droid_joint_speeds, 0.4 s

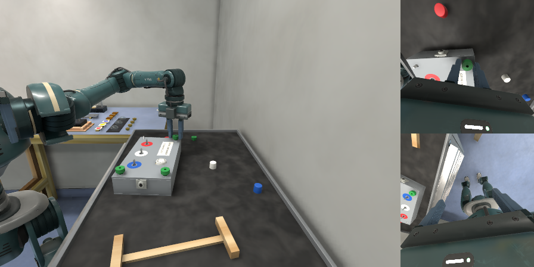R joints 126 7 -80 97 -52 97 -84, 284 52 1300, 0 0 -100, 0 -100 0, 110. L joints 70 122 -62 112 -77 96 -68, 205 557 1161, 1 2 -100, 88 48 1, 29. Torso joints 495. Base. Camera 778 104 1457, -65 66 -37, 70 71 3

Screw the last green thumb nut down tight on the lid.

[0.00, 0.00, 0.00, 0.00, 0.00, 0.00, 0.00, 0.00, -0.03, -0.01, 0.13, -0.08, 0.04, 0.10, 0.10, 0.74, 0.000, 0.000, 0.000, 0.000]
